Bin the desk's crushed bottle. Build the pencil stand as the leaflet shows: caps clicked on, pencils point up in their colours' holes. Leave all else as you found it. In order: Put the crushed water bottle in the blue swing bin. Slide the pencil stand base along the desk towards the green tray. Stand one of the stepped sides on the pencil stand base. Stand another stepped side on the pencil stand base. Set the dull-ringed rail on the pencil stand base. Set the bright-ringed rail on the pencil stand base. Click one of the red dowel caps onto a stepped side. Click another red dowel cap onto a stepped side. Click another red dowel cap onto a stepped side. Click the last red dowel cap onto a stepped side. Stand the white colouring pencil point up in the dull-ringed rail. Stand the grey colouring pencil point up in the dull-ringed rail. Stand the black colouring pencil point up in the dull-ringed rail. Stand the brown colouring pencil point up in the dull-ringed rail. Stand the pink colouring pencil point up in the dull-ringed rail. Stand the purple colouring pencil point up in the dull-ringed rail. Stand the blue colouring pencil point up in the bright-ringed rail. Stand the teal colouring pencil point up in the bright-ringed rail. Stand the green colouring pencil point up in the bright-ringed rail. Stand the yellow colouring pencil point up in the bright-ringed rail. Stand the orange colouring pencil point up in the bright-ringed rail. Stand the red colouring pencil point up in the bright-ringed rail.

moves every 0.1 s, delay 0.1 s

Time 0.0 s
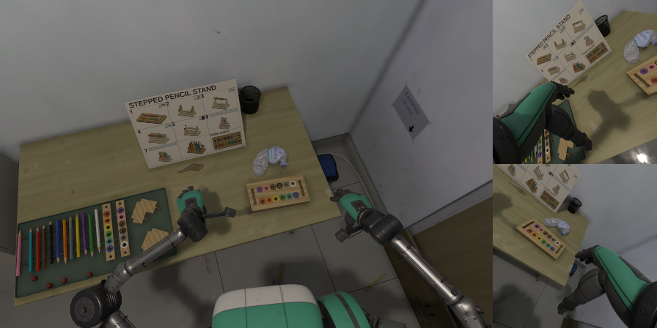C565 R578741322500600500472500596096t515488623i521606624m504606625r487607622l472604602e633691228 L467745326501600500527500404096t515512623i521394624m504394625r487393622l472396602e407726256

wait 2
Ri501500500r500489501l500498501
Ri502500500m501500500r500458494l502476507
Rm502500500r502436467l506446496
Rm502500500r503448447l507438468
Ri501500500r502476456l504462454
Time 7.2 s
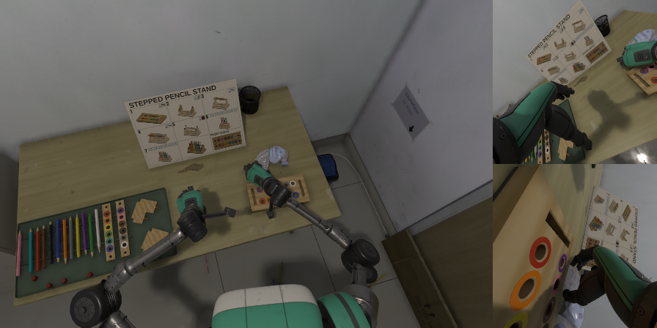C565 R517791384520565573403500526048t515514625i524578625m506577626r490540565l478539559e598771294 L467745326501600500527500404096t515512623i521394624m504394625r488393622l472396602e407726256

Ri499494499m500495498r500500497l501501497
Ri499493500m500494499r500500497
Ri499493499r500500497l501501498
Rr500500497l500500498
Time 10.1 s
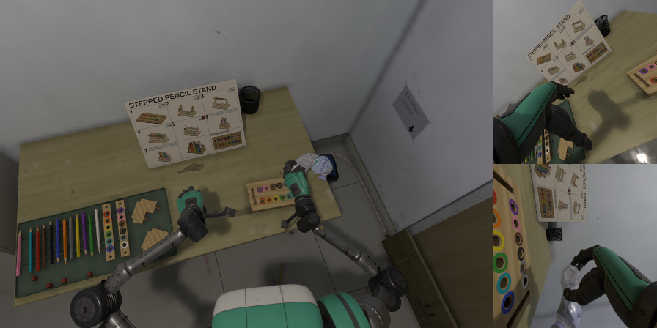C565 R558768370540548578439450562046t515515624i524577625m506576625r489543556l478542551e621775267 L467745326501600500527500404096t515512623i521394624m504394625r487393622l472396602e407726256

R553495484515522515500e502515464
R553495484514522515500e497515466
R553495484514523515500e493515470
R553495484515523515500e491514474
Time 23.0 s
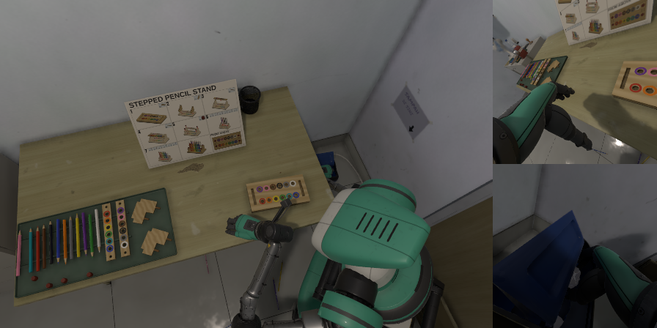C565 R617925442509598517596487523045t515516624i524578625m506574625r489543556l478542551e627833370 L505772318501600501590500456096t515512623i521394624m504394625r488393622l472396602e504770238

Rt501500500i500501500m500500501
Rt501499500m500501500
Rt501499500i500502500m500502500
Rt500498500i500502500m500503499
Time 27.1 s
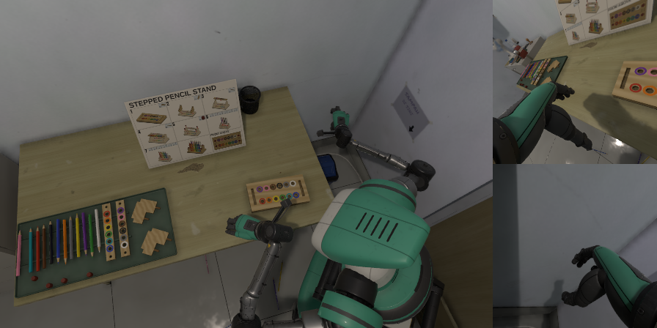C565 R611831471505589546509454588063t515508624i523585625m507585625r490540566l478539560e680797382 L505772318501600501590500456096t515512623i521394624m504394625r488393622l472396602e504770238

hold
hold
hold
R500498500 L500498500500500501500
R500493500e497506495 L501493499e502495500
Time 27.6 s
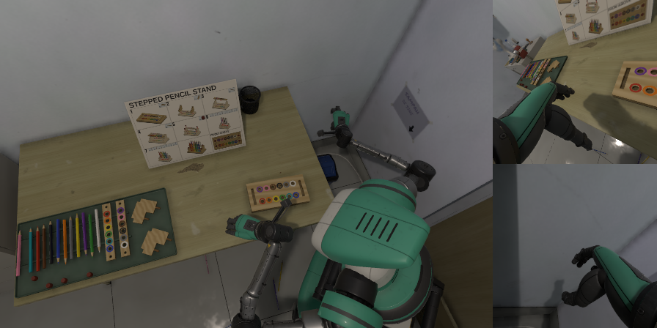C565 R612831471505589546509454588063t515508624i523585625m507585625r490540566l478539560e680797382 L505772318501600501590500456096t515512623i521394624m504394625r488393622l472396602e504770238

R500487500e494510491 L502487499e505490499
R500482500501500501500e492506489 L502481499e508484498
R500479500e492500490 L502478499500500501500e510481497
R500475500e491496491 L501475500e511478498
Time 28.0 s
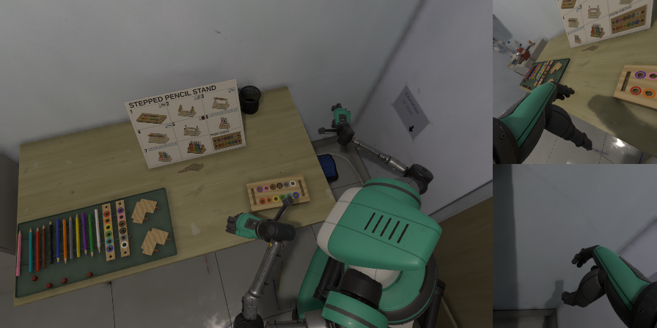C565 R611825471504588546509453588063t515508624i523585625m507585625r490540566l478539560e678799379 L506765318500600501590501456096t515512623i521394624m504394625r488393622l472396602e506766238

R500471499e490494491 L501472500e510477499
R500473500500500501500e491491492 L500474500e510477498
R500477500e493487493 L500477499e510478496
R501479500e494485494 L500479500e510478495
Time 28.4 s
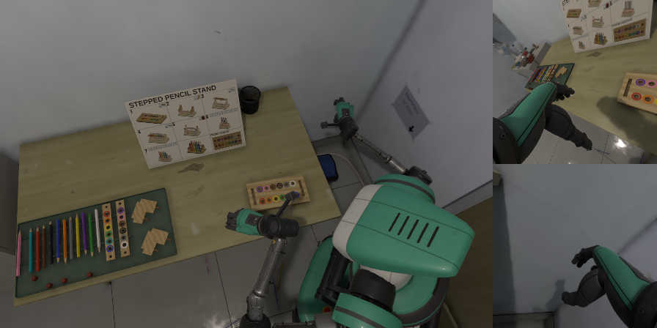C565 R611812471503589546510454588063t515508624i523585625m507585625r490540566l478539560e674795374 L506753318499600501590501455096t515512623i521394624m504394625r488393622l472396602e511753238

R500479499e494485494 L501478500e510478496
R500477500e493485495 L501478500e510478496
R500479500e493484495 L500480500e510478495
R501479500e494483494 L500480500e510478496
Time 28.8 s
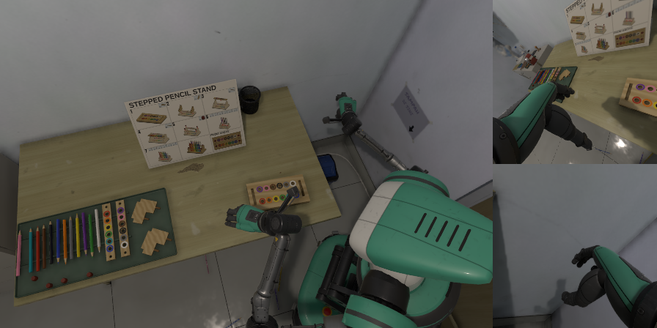C565 R611804471503589546510454588063t515508624i523585625m507585625r490540566l478539560e672790373 L506745318499600501590501455096t515512623i521394624m504394625r488393622l472396602e514746237

R500480500e494482494 L500480500e510479496
R500479500e493482494 L500479500e510478496
R500478500e493482495 L500479500e509478496
R500479499e494482495 L500479500e509479497
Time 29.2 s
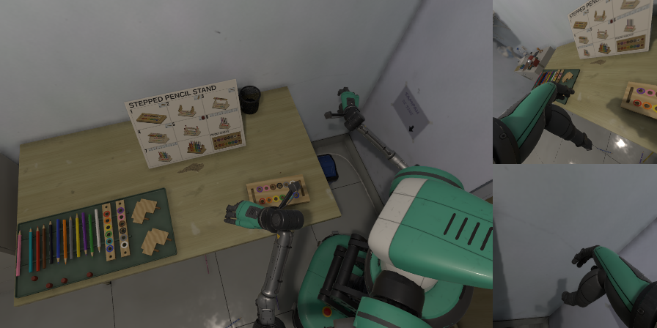C565 R611794471503589546510454588063t515508624i523585625m507585625r490540566l478539560e669781370 L506735318499600501590501456096t515512623i521394624m504394625r488393622l472396602e520734235

R500480500e494482495 L499480500e509480498
R500479500e493482495 L500480500e509479498
R500479500500500499500e493482494 L500480500e508479498
R501480500e493482494 L500480500e508480498
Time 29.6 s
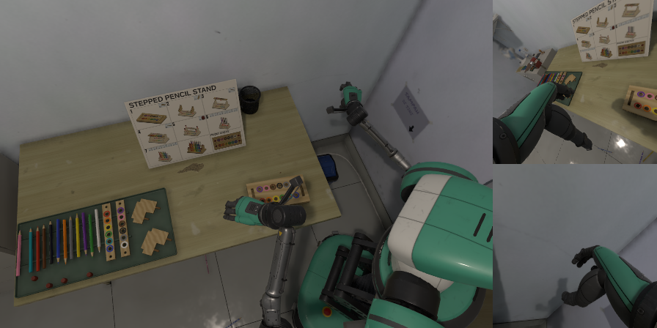C565 R611785471504589546509454588063t515508624i523585625m507585625r490540566l478539560e666773367 L506726318499600501590501456096t515512623i521394624m504394625r488393622l472396602e523725234

R500480500e493482494 L500480500e508481499
R500480500e493482494 L499480500e508481499
R500480500e492482494 L499481500e508482500
R500480500e491482493 L500480500500500499500e508482501
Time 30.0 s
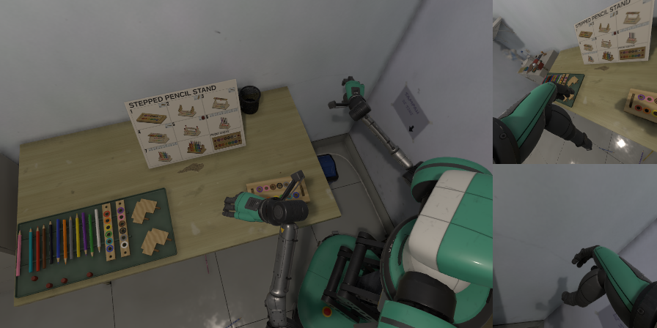C565 R611778471504589546509454588063t515508624i523585625m507585625r490540566l478539560e663768366 L506719318499600501590501456096t515512623i521394624m504394625r487393622l472396602e526719234

R500481500e490482492 L500482500e508483501
R501484500e491482492 L499485500e508485500
R501490499500501499500e491486492 L499491500e507491500
R500495500e490494493 L500496500e505498502
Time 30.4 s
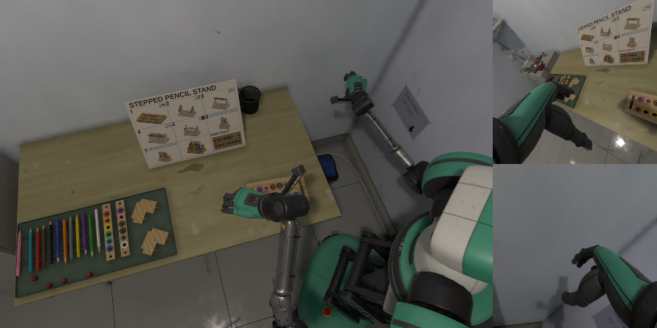C565 R612771471504589546509454588063t515508624i523585625m507585625r490540566l478539560e660760362 L506712318500600501590500456096t515512623i521394624m504394625r488393622l472396602e529711235

Re492501495 Le502502503
hold
hold
L500497500
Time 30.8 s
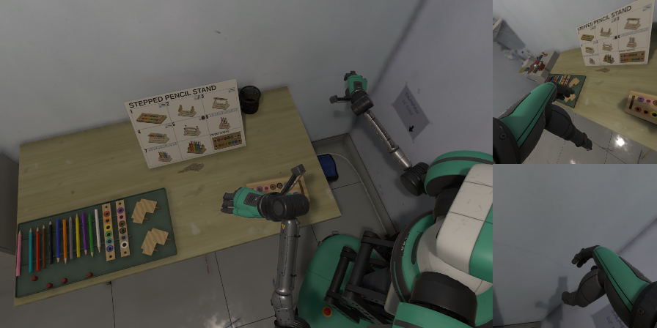C565 R611771471505589546509454588063t515508624i523585625m507585625r490540566l478539560e657759360 L505712318500600501590500456096t515512623i521394624m504394625r488393622l472396602e530711235

hold
Lm500501500
Li498500500m500515500r500508501l500502501
Li496500500m500547485r500538496l502520507
Li495500500m501555465r502563471l505552498
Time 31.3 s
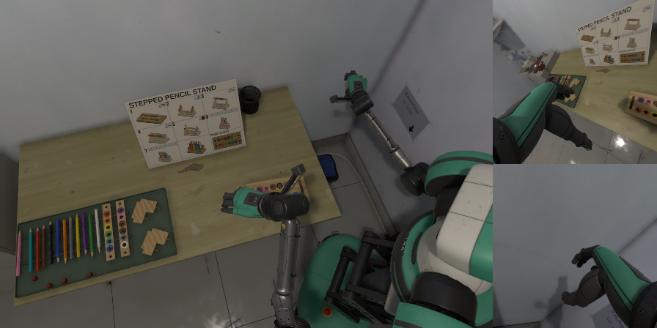C565 R611771471505589546509454588063t515508624i523585625m507585625r490540566l478539560e657759361 L505712318500600501590500456096t515512623i521394624m504397625r488395622l472396602e530711235

Lm502543453r502554450l507562471
Li498500500m502518464r503527451l505542452
Lr501505472
Lm501501494l500500484
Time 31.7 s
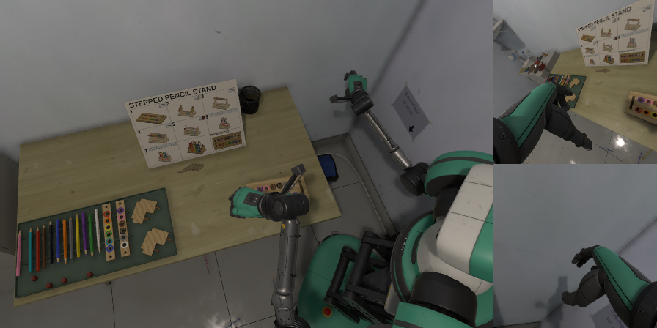C565 R611771471505589546509454588063t515508624i523585625m507585625r490540566l478539560e657759361 L505712318500600501590500456072t515512623i516396624m506455580r490460576l479461579e530711235

Ll501500498
Ri500501500 Lr500500498l501500498
Rt500496501i500506501m499503500r500499505l501500501 Lr500500499
Rt500488501i499511501m499510501r500501525l501498514
Rt500483499i498517499m498517500r497527550l499510538 Ll500500499
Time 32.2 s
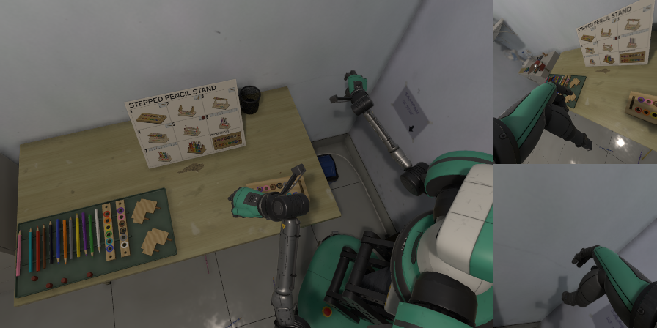C565 R611771471505589546509454588065t515507624i523587626m506586625r490540567l478539560e657759361 L505712318500600501590500456072t515512623i516394624m507456574r490460566l479461561e530711235

Rt500485498i498511499m498517500r497553550l494542547
Ri498509498r497564529l492564528
Ri499504499r501537508l494552506
Rr501518498l499526494
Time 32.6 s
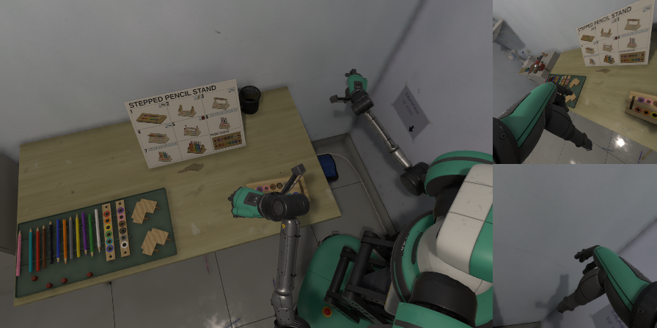C565 R611771471505589546509454588096t515489623i521604625m504605626r487586624l474575610e657759361 L505712318500600501590500456072t515512623i516394624m507456574r490460566l479461560e530711235

Rr501508498l501508497
R495500496499496500500t500505501i500495501m500495499r500499498l501490504 L501503493501501496500t500495501i500505501
R484501489496490499500t500510501i500489501m500489499r500490499l500494503 L502510482503503490500t500489502i500510502e502505476
R472501481494483498500t500514501i500488501m500489500r500488500l500492504 L503520467506505483500t500489501i500511501e506510457
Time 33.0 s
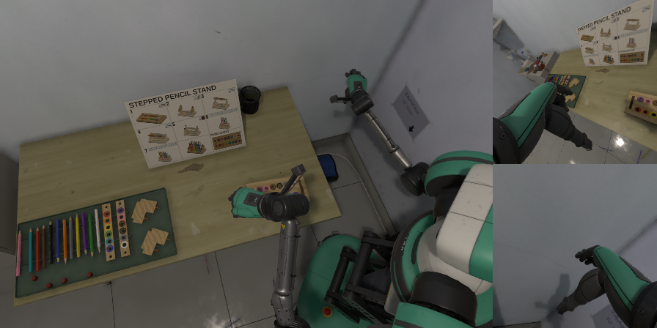C565 R611771471504589545508454589096t515489623i521605625m504605626r488604622l473599605e657759360 L506712318502600501589499455070t515511623i516396624m507456574r490460566l479461560e530712234

R463501475492478497500t500513500i500488500m500487500r500488500l499497501 L505527453508507479500t500487500i500513500e514517444
R458501472491474496500t500502500i500499500m500499500r500495500l499500500 L508532445508509479500t500495500i500504500
R456501472490473496500t500506500i500496500m500497500r500495500l500498500 L509533442507510485500t500486501i500514501m500500498r500500499l500499498
R456502473489473497500t500504500i500496500m500496500 L511534442505510491500t500497500i500503500m499500500r500499500l500500499e537514438
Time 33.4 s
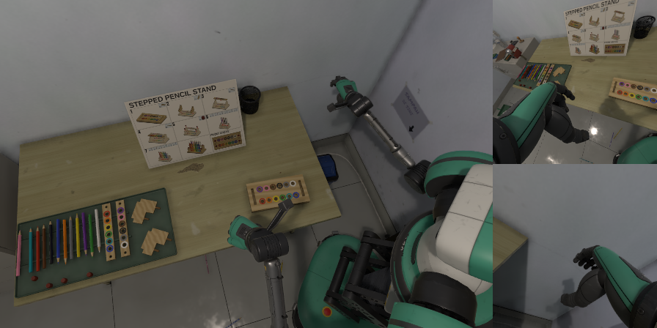C565 R593772460495594534474466590075t515502624i521592626m504592625r488589621l472590609e661757364 L509724297531594510580479444049t515497625i516410625m507456574r490460566l479461560e539720206

R456502473489473497500i500496500m500495500 L512534443504510496500t500488500i500512500m500500499r500500499l500500499e542505438
R460502475491476497500t500501500i501500500m500499500 L511531448503509500500t502472495i502527495m500500497r500500497l500500498e542493443
R467502479493480498500t500506500i500498500m500499500 L509525458501507503500t500503500i500496500m500500501r500500501l500500501
R473501484493483499500t499500500i500498500m500498500 L508520465500506505500t499511500i499488500r500500501
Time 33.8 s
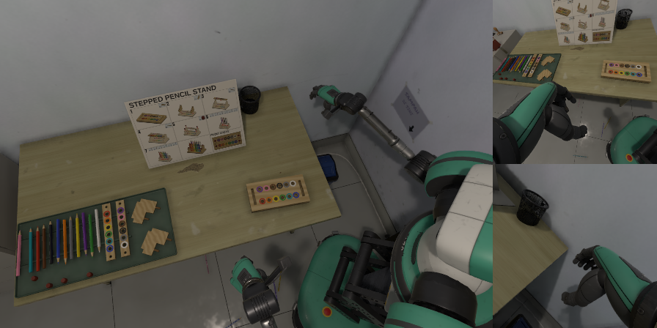C565 R575773449490598517442480579066t515507624i521588626m504588625r488587622l472589609e659753372 L513738275536593511572481433017t516476624i516432624m506456572r490460564l478461558e556718182

R475501485493485499500t500503500m500498500 L509519470499506506500m500500502e531490473
R474501485494485498500t500498500l500499501 L509519471498507509500e535518486
R473501484494484498500t500498500 L509520469497506512500e543542497
R472501484494484498500l500500501 L508520466497506514500e549546502
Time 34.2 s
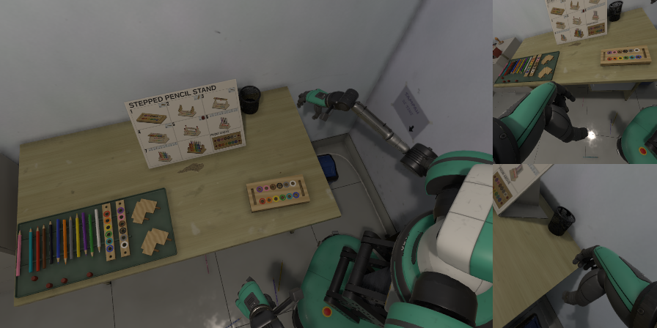C565 R564774442490599506425489565062t515509624i521586625m504587625r488587622l472589609e653749377 L515746261525597508567488427043t515493625i515414625m506456574r490460566l478461560e571723175

R468502481493481498500 L508518469496505514500e547534502
R461503476492477498500 L507515474496504514500
R463501478492478498500 L505510482497503511500
R470501483494483498500 L503507489497502506500
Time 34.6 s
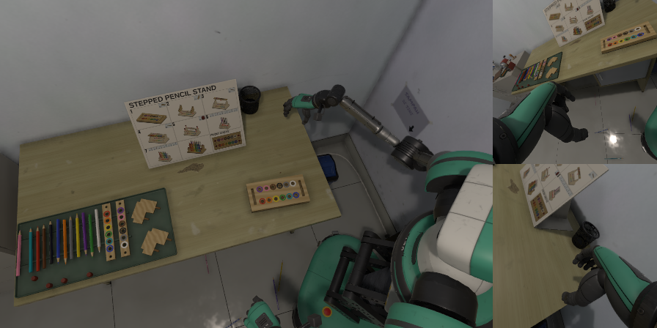C565 R550775432494600493409497541064t515507624i521586625m504587625r488587622l473587610e641745382 L518753249505600503564499423044t515494625i515414625m506456574r490460566l478461560e589734175

R481501489496489499500 L501504494498501503500
R489501493497494500500
R495500497498497500500 L501500499500500501500
R498499499
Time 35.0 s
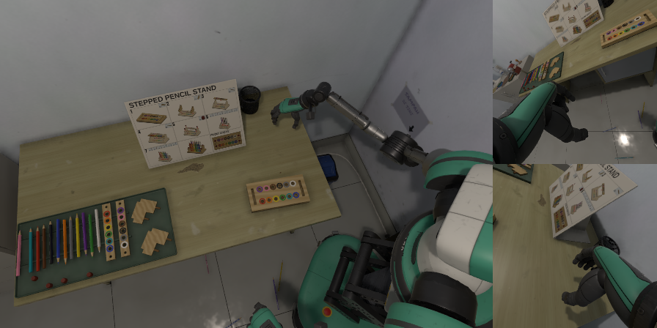C565 R543775428497599486404500527064t515507624i521586625m504587625r488587622l473587610e635742383 L518755246501600501563500422044t515494625i515414625m506456574r490460566l478461560e591734175

hold
R500500500
hold
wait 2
B500502498
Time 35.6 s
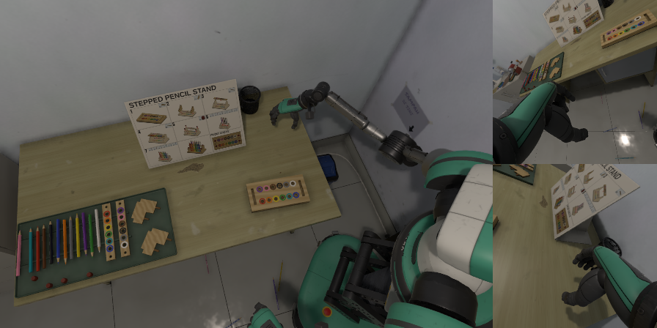C565 R542775428497599486404501526064t515507624i521586625m504587625r488587622l473587610e635742383 L518755246500600501563500422044t515494625i515414625m506456574r490460566l478461560e592735175

B500505491
B500510483
B500515474
B499519467
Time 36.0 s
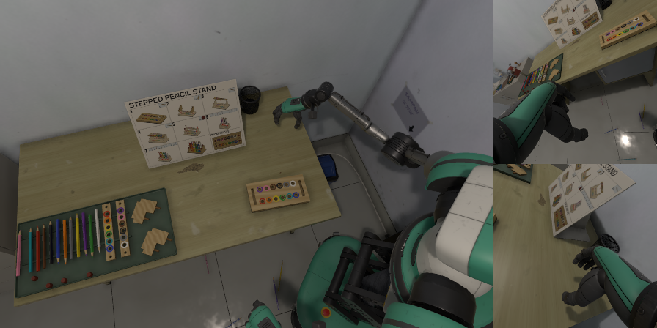C565 R547775429496599486405501531064t515507624i521586625m504587625r488587622l473587610e638742380 L515755249500600501559500420044t515494625i515414625m506456574r490460566l478461560e586735174

B499523459
B500527452
B501531445
B501535439
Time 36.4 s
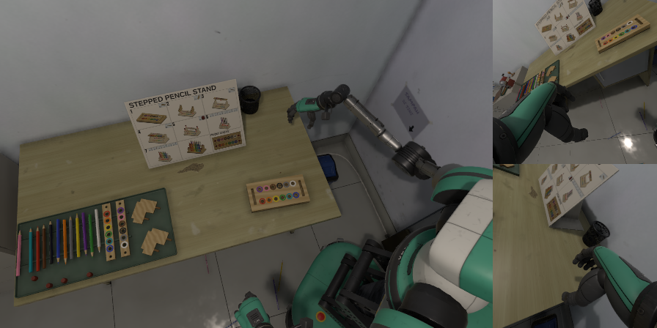C565 R564775429494599486410500543064t515507624i521586625m504587625r488587622l473587610e646742368 L507755255500600501548500412044t515494625i515414625m506456574r490460566l478461560e567735172

B500538433
B500541428
B501543423
L500500500 B502545420
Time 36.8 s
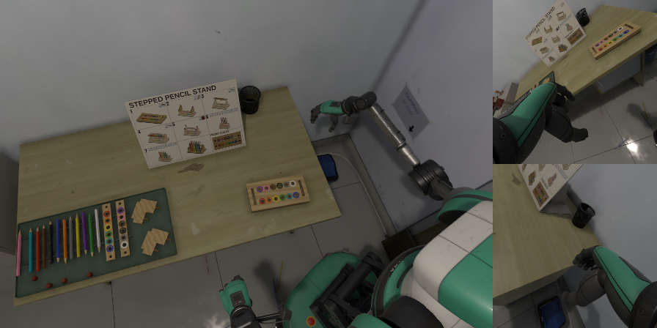C565 R588775426491599488421500561064t515507624i521586625m504587625r488587622l473587610e656742349 L497755267500600501529501404044t515494625i515414625m506456574r490460566l478461560e538735173

B502546418
B501548416
B501548414
B502549414
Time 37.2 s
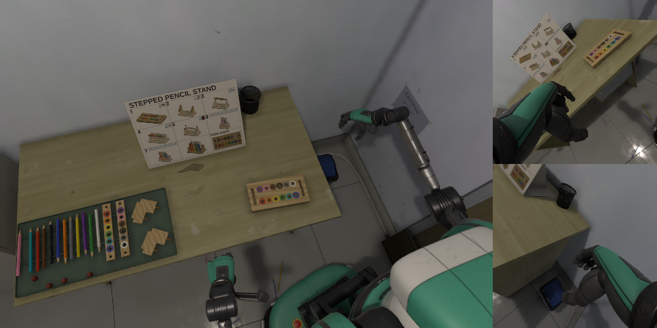C565 R612775418489599490436501577064t515507624i521586625m504587625r488587622l473587610e662742331 L489755282501600500508500400044t515494625i515414625m506456574r490460566l478461560e513735180

B502548415
B501547416
B501546418
B501545421
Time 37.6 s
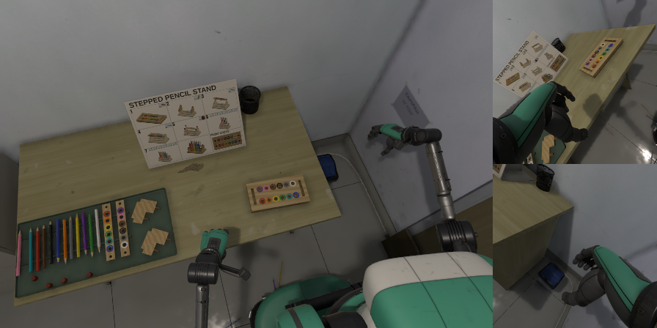C565 R637775402487599493457501590064t515507624i521586625m504587625r488587622l473587610e664742305 L484755301501600500483500402044t515494625i515414625m506456574r490460566l478461560e482735196

B501542425
B501539430
B501537435
B500534441
